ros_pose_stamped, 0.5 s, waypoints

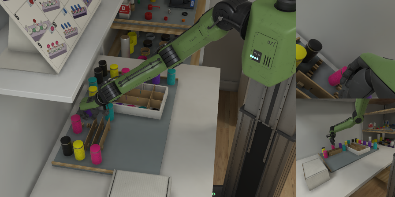R 408 -588 128, -13 -16 -98, 56 -83 6, 13, tips 15 33 124, 23 61 125, 6 61 126, -10 40 66. Base. Camera 1070 443 1293, -53 -53 -66, -71 70 0
pose: {position: {x: 0.4080, y: -0.5879, z: 0.1285}, orientation: {x: 0.952, y: 0.287, z: -0.086, w: 0.057}}
gripper: {position: 0.0127}
thumb: {thumb_x: 0.0151, thumb_y: 0.0331, thumb_z: 0.1243}
index: {index_x: 0.0235, index_y: 0.0607, index_z: 0.1252}
middle: {middle_x: 0.0061, middle_y: 0.0609, middle_z: 0.1256}
ring: {ring_x: -0.0100, ring_y: 0.0401, ring_z: 0.0665}
base: {forward: 0.0000, left: 0.0000, turn_left: 0.000}

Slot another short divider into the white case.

pose: {position: {x: 0.4196, y: -0.5812, z: 0.1102}, orientation: {x: 0.952, y: 0.295, z: -0.074, w: 0.046}}
gripper: {position: 0.0130}
thumb: {thumb_x: 0.0152, thumb_y: 0.0333, thumb_z: 0.1243}
ring: {ring_x: -0.0102, ring_y: 0.0402, ring_z: 0.0662}
base: {forward: 0.0000, left: 0.0000, turn_left: -0.001}
